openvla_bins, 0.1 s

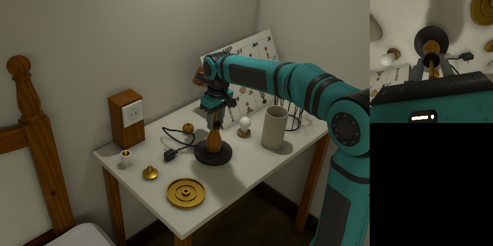R 106 1 1351, -1 80 59, -75 39 -54, 39. Camera 938, 1 -81 -59

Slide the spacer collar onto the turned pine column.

128 128 128 128 128 128 148
